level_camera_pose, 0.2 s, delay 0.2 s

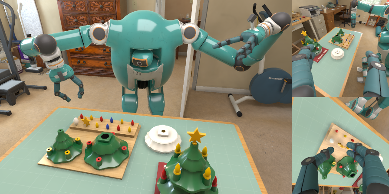R -305 390 718, 22 97 12, 89 -25 37, 31, tips 0 -25 146, 12 24 147, -12 24 147. L 313 189 729, -88 41 -26, -27 4 96, 126, tips 0 75 145, 12 -74 147, -12 -74 147. Base. Camera 553, 0 48 88, 100 -1 0
R424598429522597512589475537031t500500500i500500500m500500500 L578547432412541474473504596126t500500500i500500500m500500500 B500500500

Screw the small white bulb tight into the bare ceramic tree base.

R422605428509599506579489560032i500501500m500501500
